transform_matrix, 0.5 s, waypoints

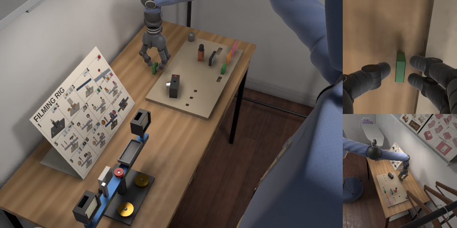R 929 -394 53, 0 0 -100, -96 -28 0, 27, tips 0 -25 176, 15 24 178, -15 24 178. Base. Camera 21 590 1156, 43 -52 -73, -77 -64 0
matrix: 0.275 -0.961 -0.003 0.929 -0.961 -0.275 0.001 -0.394 -0.001 0.003 -1.000 0.053; gripper: 0.027; thumb: 0.000 -0.025 0.176; index: 0.015 0.024 0.178; middle: -0.015 0.024 0.178
base: 0.000 0.000 0.000

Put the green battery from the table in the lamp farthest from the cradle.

matrix: 0.275 -0.961 -0.004 0.929 -0.961 -0.275 0.001 -0.394 -0.002 0.004 -1.000 0.053; gripper: 0.011; thumb: 0.000 -0.018 0.176; index: 0.015 0.015 0.178; middle: -0.015 0.015 0.178
